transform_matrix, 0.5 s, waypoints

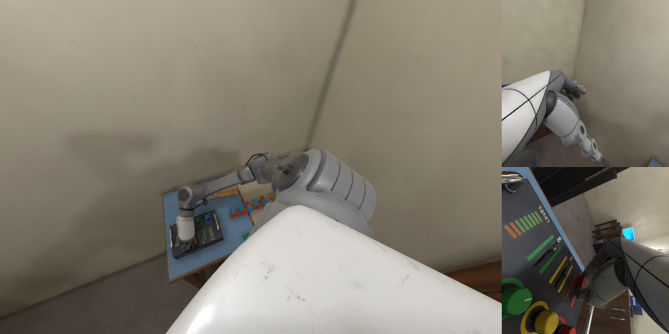R 477 -110 60, 30 46 -84, -83 56 1, 9, tips 16 32 134, 17 68 136, 7 48 67, -11 47 60. L 280 418 756, 50 -55 -67, -80 -60 -11, 104, tips 9 10 133, 25 -112 135, 7 -113 135, -11 -113 131. Base. Head -58 47. Camera 95 -65 822, 36 -57 -74, -84 -54 0
right matrix: -0.473 -0.827 0.304 0.477 -0.691 0.562 0.455 -0.110 -0.547 0.005 -0.837 0.060; gripper: 0.009; thumb: 0.016 0.032 0.134; index: 0.017 0.068 0.136; middle: 0.007 0.048 0.067; ring: -0.011 0.047 0.060
left matrix: 0.339 -0.796 0.501 0.280 -0.587 -0.595 -0.549 0.418 0.736 -0.108 -0.669 0.756; gripper: 0.104; thumb: 0.009 0.010 0.133; index: 0.025 -0.112 0.135; middle: 0.007 -0.113 0.135; ring: -0.011 -0.113 0.131
base: 0.000 0.000 0.000
head: -1.004 0.828

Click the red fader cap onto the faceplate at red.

right matrix: -0.473 -0.827 0.303 0.477 -0.691 0.562 0.454 -0.110 -0.546 0.005 -0.838 0.058; gripper: 0.018; thumb: 0.015 0.027 0.134; index: 0.016 0.075 0.135; middle: 0.007 0.047 0.073; ring: -0.011 0.045 0.065
left matrix: 0.338 -0.796 0.501 0.281 -0.587 -0.595 -0.549 0.418 0.736 -0.108 -0.669 0.756
